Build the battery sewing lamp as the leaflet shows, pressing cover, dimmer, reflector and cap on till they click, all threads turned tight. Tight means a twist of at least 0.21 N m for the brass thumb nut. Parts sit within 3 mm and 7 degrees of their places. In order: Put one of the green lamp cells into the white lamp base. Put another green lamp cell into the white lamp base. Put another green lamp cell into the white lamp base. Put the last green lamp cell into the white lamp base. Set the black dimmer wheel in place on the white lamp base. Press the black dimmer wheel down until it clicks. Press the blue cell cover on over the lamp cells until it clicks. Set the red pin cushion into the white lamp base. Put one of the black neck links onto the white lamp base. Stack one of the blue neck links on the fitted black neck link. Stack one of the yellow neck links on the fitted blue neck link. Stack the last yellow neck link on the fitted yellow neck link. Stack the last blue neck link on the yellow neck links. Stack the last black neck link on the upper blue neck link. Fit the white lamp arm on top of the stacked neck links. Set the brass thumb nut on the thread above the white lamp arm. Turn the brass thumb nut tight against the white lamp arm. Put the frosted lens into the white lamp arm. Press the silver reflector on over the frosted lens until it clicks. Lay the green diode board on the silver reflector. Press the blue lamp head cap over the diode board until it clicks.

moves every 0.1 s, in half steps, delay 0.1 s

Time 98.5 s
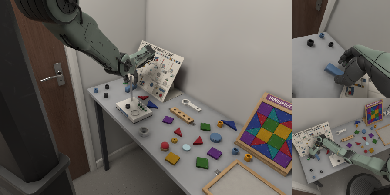C533 R478658544500600500423500564046t519524648i531589650m508588650r487548579e470585452

R500528502
R500526502t500504500i500495500m500495500
R500522500t500503500i500495500m500495500
R500518498t500503500i500495500m500495500
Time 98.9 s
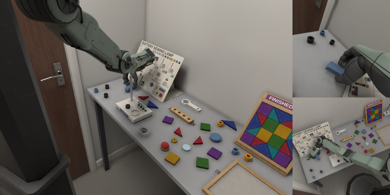C533 R478665545500600499423500564035t519529648i531583650m508583650r487548579e471582454

R500510500t500503500i500495500m500495500
Rt500504500i500495500m500495500
Rt500504500i500495500m500495500
Rt500499500i500495500m500495500
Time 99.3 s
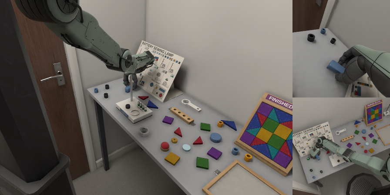C533 R478666545500600500423500564027t519532649i531578650m508577650r487548579e472582455

Rt501509498i499496499m499496498
Rt503527491i498489496m499489495r500500497
Rt505543482i497482492m499483491r500500496
Rt505544481i497480492m499481491
